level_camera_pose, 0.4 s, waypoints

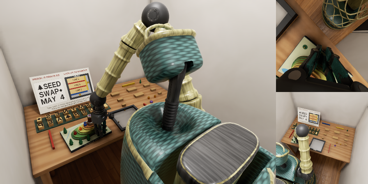R -191 683 715, -1 100 0, -42 -1 -91, 15. Base. Camera 740, 2 49 87, 100 -5 0
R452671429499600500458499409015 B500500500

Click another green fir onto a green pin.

R452673429500600500458499409000
